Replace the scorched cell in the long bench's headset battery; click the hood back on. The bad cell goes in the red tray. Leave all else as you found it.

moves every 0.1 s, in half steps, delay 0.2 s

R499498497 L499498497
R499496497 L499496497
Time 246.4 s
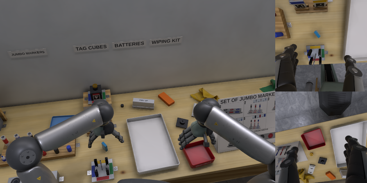C545 R568715388500600500400500498126t500425645i523574647m500574647r477574647e606649322 L464728396500600500600500502126t500576645i523426647m500426647r477426647e415649336

R499490497e498492503 L499492497e501492503
R499482497e500484504 L498484499e501484503
R499474497e500476504 L498474499e501476503
R499470497e499468502 L499468497e501470503
R498460499e499460502 L501460498e501462503
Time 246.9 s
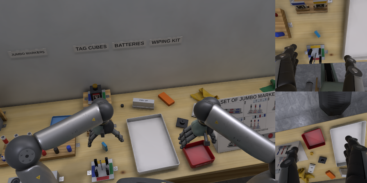C545 R568712388500600500400500498126t500425645i523574647m500574647r477574647e606645322 L463724396500600499600500502126t500576645i523426647m500426647r477426647e415646336

R499452497e496456502 L499454497e503456502
R499448497e493454500 L499448497e505456499
R499448497e491454499 L499448497e505456499
R499454497e496458502 L499454497e503458502
R500458500e500460504 L498458499e501460503
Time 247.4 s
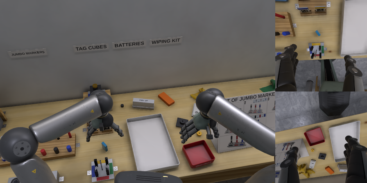C545 R568699387500600500400500498126t500425645i523574647m500574647r477574647e605633321 L464712396500600499600500502126t500576645i523426647m500426647r477426647e416634335

R500460500e500458504 L500458500e501460503
R499460497e499458502 L501460498e501460503
R499456497e499458502 L499456497e502458501
R499458497e500460504 L499458497e501460503
R499456497e498458503 L499456497e501460503
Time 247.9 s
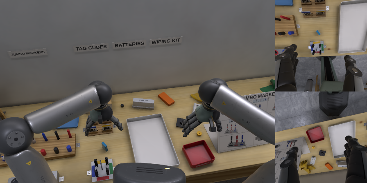C545 R568688388500600500400500498126t500425645i523574647m500574647r477574647e605622321 L464700396500600499600500502126t500576645i523426647m500426647r477426647e416623335

R499458497e498458503 L499458497e501458503
R499456497e498458503 L499458497e502458501
R499456497e498458503 L499458497e502458501
R499458497e500460504 L499458497e501460503
R499462497e500460504 L499460497e500462504
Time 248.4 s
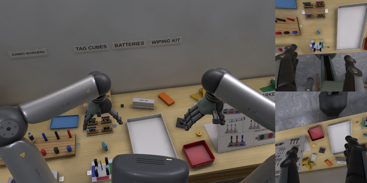C545 R568676388500600500400500498126t500425645i523574647m500574647r477574647e605611321 L464689396500600499600500502126t500576645i523426647m500426647r477426647e416612335

R498458499e498458503 L498458499e502460504
R498454499e496456502 L498456499e503458502
R499456497e499458502 L499456497e502458501
R500458496e499458502 L500456496e502458501
R499460497e500460504 L499460497e501460503
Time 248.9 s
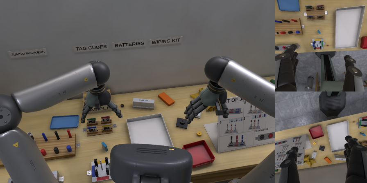C545 R568665388500600500400500498126t500425645i523574647m500574647r477574647e605599321 L463678396500600499600500502126t500576645i523426647m500426647r477426647e416600335

R499458497e500460504 L499460497e501460505
R499456497e498458503 L498456499e502460504
R499456497e496458502 L499456497e503458502
R499460497e498460503 L499460497e501460503
R499460497e500460504 L499460497e501460503
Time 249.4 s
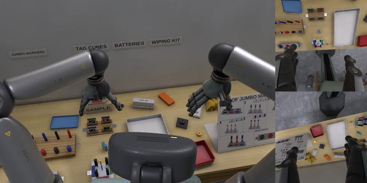C545 R568654388500600500400500498126t500425645i523574647m500574647r477574647e605588321 L464666396500600499600500502126t500576645i523426647m500426647r477426647e416589335

R499456497e498458503 L499458497e502460504
R499458497e498458503 L499458497e502460504
R499458497e498460503 L499458497e502460504
R499460497e500460504 L499460497e501460503
R499466497e503462506 L499466497e499462506
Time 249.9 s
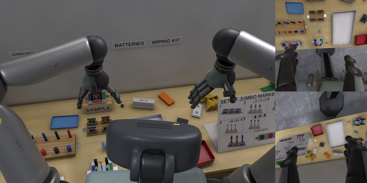C545 R568643388500600500400500498126t500425645i523574647m500574647r477574647e605577321 L464655396500600499600500502126t500576645i523426647m500426647r477426647e416578335

R499472497e505466508 L499472497e498466508
R499482497e503478506 L499482497e499478506
R499490497 L499490497
hold
L499496497
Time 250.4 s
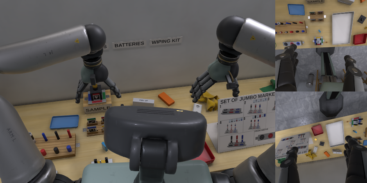C545 R568637388500600500400500498126t500425645i523574647m500574647r477574647e607570322 L464649396500600499600500502126t500576645i523426647m500426647r477426647e415571336

hold
R499496497
hold
B500499503
B501495512
B502488526
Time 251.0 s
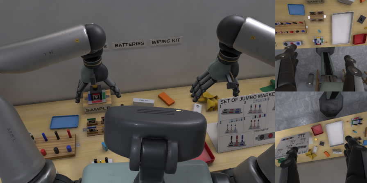C545 R568637388500600500400500498126t500425645i523574647m500574647r477574647e606570322 L464649396500600499600500502126t500576645i523426647m500426647r477426647e415571335

B503482540
B504477552
B506473560
B507470568
B507469572
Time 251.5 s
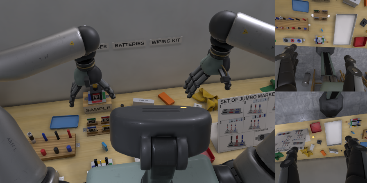C545 R561636397500600500401500484126t500425645i523574647m500574647r477574647e609570340 L457649391500600499599500516126t500576645i523426647m500426647r477426647e418571323

B507468574
B507468574
B507469572
B506472565
B505476555
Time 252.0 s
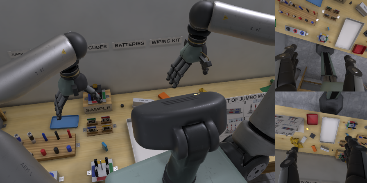C545 R545636414500600500409500458126t500425645i523574647m500574647r477574647e606570371 L446649380500600499591500542126t500576645i523426647m500426647r477426647e427571303

B504480546
B503485534
B502492519
hold
hold
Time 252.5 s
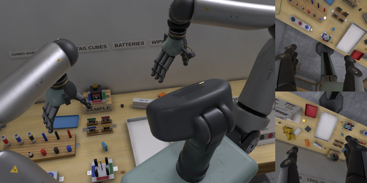C545 R532637422500600500418500443126t500425645i523574647m500574647r477574647e601570388 L441649371500600499582500557126t500576645i523426647m500426647r477426647e434571294

hold
hold
hold
hold
hold
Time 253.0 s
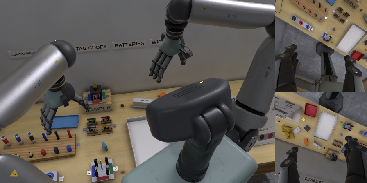C545 R531636422500600500418500443126t500425645i523574647m500574647r477574647e600570388 L440649371500600500582500558126t500576645i523426647m500426647r477426647e434571294

hold
hold
hold
R504500500
R509500508501500503500
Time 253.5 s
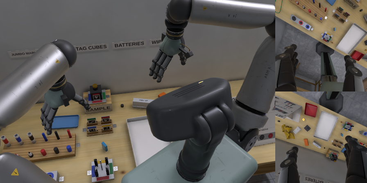C545 R532636422500600500418500443126t500425645i523574647m500574647r477574647e601570388 L440649371500600499582500558126t500576645i523426647m500426647r477426647e434571294

R516502516501498505500
R524506526502496508500
R532512533503496511500
R537516536504496514500
R541520541502494515500
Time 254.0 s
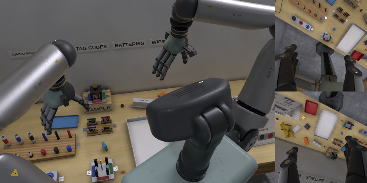C545 R536638428494600501419496441126t500425645i523574647m500574647r477574647e607574390 L440649371500600499582500558126t500576645i523426647m500426647r477426647e434571294

R543528544501494517500
R544536547503492518500
R542546546505492519500e565564515
R538554541507490520500e564572514
R531564537507488520500e562582518
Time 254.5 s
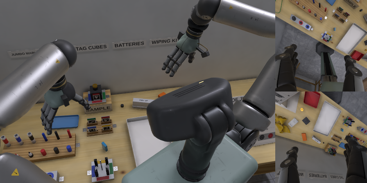C545 R548647441477597502425484436126t500425645i523574647m500574647r477574647e625588395 L440649371500600499582500558126t500576645i523426647m500426647r477426647e434571294

R522572534506488522500e555590521
R511578528506486522500
R499582521506484522500
R486582512507484520500
R474582505507484520500
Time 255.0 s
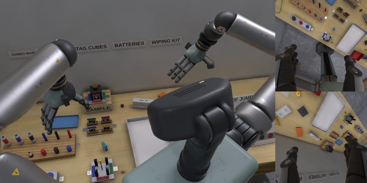C545 R553668450457590503438473426126t500425645i523574647m500574647r477574647e640615400 L441649371500600499582500558126t500576645i523426647m500426647r477426647e434571294

R462578498507484520500e510598518
R454572491507484520500e501590514
R448566486508484518500e493588517
R442560480506484517500e487590518
R443552478505486515500e482582515
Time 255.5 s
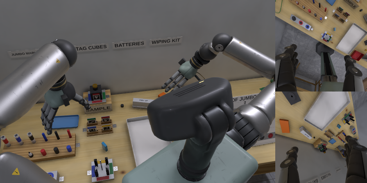C545 R542689450441581500456468416126t500425645i523574647m500574647r477574647e642642405 L441649371500600499582500558126t500576645i523426647m500426647r477426647e434571294

R443540478508486514500e481568512
R449532477507488511500e479558511
R456524476506490510500
R463516480504492509500
R474512485503494506500
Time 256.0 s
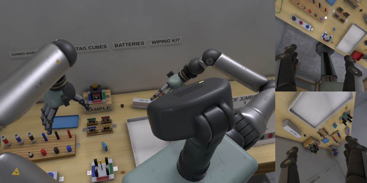C545 R527700445433574496471468410126t500425645i523574647m500574647r477574647e637659408 L440649371500600499582500558126t500576645i523426647m500426647r477426647e434571294

R486504489
R494500494
hold
hold
hold
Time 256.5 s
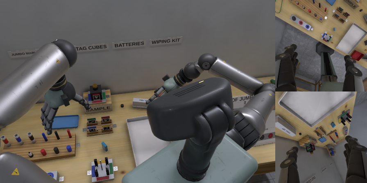C545 R523702443431572495474469409126t500425645i523574647m500574647r477574647e636663409 L440649371500600499582500558126t500576645i523426647m500426647r477426647e434571294

hold
R501496494
hold
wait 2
R476532490487494502500t500503500i500497500m500497500r500497500 L518530517504492486500t500497500i500503500m500503500r500503500
R448564481476486502500t500506500i500494500m500494500r500494500 L534558536505486473500t500493500i500507500m500507500r500507500
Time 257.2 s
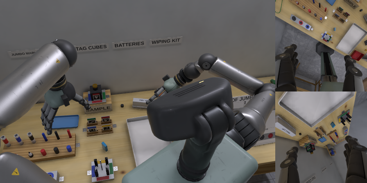C545 R524702443431572495474468409126t500425645i523574647m500574647r477574647e636662409 L440649371500600499582500558126t500576645i523426647m500426647r477426647e434571294

R425566474476478497500t500509500i500491500m500491500r500491500e410566547 L536566545503482467500t500490500i500509500m500509500r500509500
R421550469482472494500t500510500i500490500m500490500r500490500e405530555 L541560541503480467500t500490500i500510500m500510500r500510500
R436526474493468491500t500510500i500490500m500490500r500490500e407502554 L545550529503480467500t500491500i500510500m500510500r500510500
R454512480501466487500t500508499i500489499m500489499r500489499e404488552 L550542522503482467500t500492500i500511500m500511500r500511500
R469502493507468481500t500506499i500489499m500489499r500489499e405472551 L549538520500482468500t500494500i500511500m500511500r500511500
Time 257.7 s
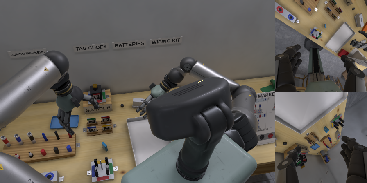C545 R507717437437571469491453412106t500437646i523561647m500561647r477561647e614674420 L452665382527596504568478570107t500564645i523439647m500439647r477439647e418586301

R481498509512474477500t500506500i500489500m500489500r500489500e416446548 L544534519499480467500t500494500i500511500m500511500r500511500
R493498528514480473500t500507500i500494500m500495500r500495500e430416544 L542530520497480466500t500493500i500511500m500511500r500511500
R507496544516486470500t500508499i500494500m500494500r500494500e439400536 L541526517496480467500t500492499i500510500m500510500r500510500
R523496563519492467500t500509500i500495500m500495500r500495500e443400526 L543522514495480469500t500492499i500504500m500504500r500504500
R533496573521498468500t500504500i500499500m500499500r500499500e447406520 L541514510495480469500t500491500i500503500m500503500r500503500
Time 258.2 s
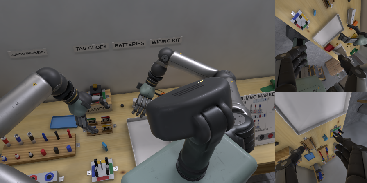C545 R503718442462585464502462408084t500446645i523547646m500548646r477548646e594657432 L465673388554584509544463581081t500554646i523456647m500456647r477456647e407603304

R541498584523504469500t500508500i500494500m500494500r500494500e451420513 L539510509493482468500t500494500i500500499m500500499r500500499
R543500588523508472500t500499500i500499500m500499500r500499500e453434505 L536508510492482467500t500493500i500506499m500506499r500506499
R543508584521508476500t500502500m500499500r500499500e455440501 L532506509491482469500t500501500i500501500m500501500r500501500
R542518578519506476500t500503500i500499500m500499500r500499500e447450499 L529504506491482469500t500499499
R536526568517504480500t500517499i500492500m500492500r500492500e450468498 L529500506489482468500t500498499i500500501m500500501r500500501
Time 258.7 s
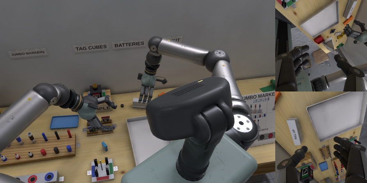C545 R515719465485597482492480402074t500451645i523543646m500543646r477543646e583636435 L475676391573566515518460590068t500546645i523460646m500460646r477460646e400618304

R527532549514504485500t500501500i500501500m500501500r500501500e454482499 L526496504489484468500t500484498i500508499m500508499r500508499
R520534533509504489500t500499500e462490498 L522494502489484468500t500499500i500499500m500499500r500499500
R514526520507502492500e466494498 L520494502486484469500t500500501i500498500m500498500r500498500
R508514510m500502500r500502500 L518490501486486469500
L513488501486486469500t500502500
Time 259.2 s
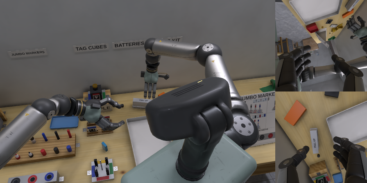C545 R522726479498600492487492401070t500456645i523543646m500543646r477543646e573630434 L482675393587544521492470595062t500541645i523461647m500461647r477461647e396634301

R502500497 L512488500486486469500
L508486498486486469500
L504486498486488469500
L501486498484488468500
L498484496484488465500
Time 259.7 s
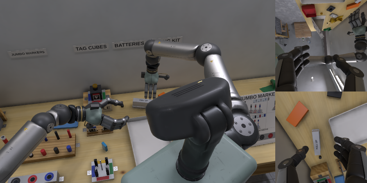C545 R523727480499600493487493401071t500455645i523544646m500544647r477544647e573630434 L485671394594521528474489596066t500543645i523459647m500459647r477459647e395647296

L496484495485490466500e501538479
L491484495484490468500e502536480
L490482494484490468500
L486484492484492468500
L483484493485492466500
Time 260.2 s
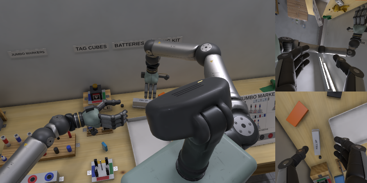C545 R523727480499600493487493401071t500455645i523544646m500544647r477544647e573630434 L483666394593497536464513593066t500543645i523459647m500459647r477459647e395658289

L482484492485492466500
L478484489485492466500
L475484487485494466500
L473486486485496466500
L469488486486496464500
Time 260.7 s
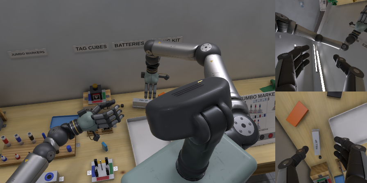C545 R523727479499600493487493401071t500455645i523544646m500544647r477544647e573630434 L477661392586475544466538586066t500543645i523459647m500459647r477459647e397668281

L467488485488496465500
L470488484489496468500
L472490484489496472500e506514478
L484494488494498483500
hold
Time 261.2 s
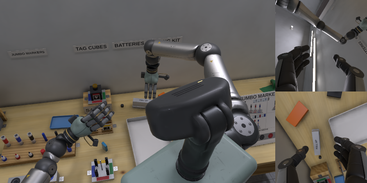C545 R523727479499600493487493401071t500455645i523544646m500544647r477544647e573630434 L468658389574457552478557579066t500543645i523459647m500459647r477459647e399675273

hold
hold
hold
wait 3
L504498498
L505496496
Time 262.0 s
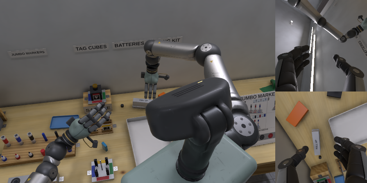C545 R523727479499600493487493401071t500455645i523544646m500544647r477544647e573631434 L467658388572455552479558579066t500543645i523459647m500459647r477459647e399675273

hold
hold
hold
R489532507500502500500t500503500i500496500m500496500r500496500
R476568516t500505500i500495500m500495500r500495500
R472582520500502500500i500495500m500495500r500495500
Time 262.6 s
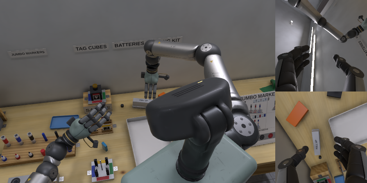C545 R522727480498600493487493401071t500455645i523544646m500544647r477544647e571632435 L468658388572455552479557579066t500543645i523459647m500459647r477459647e399675273

R474580520500502500500t500505500i500495500m500495500r500495500 L498500499
R484572511500502500500t500505500i500495500m500495500r500495500
R492562505t500505500i500495500m500495500r500495500
R500550500t500505500i500495500m500495500r500495500
R501536498t500505500i500495500m500495500r500495500
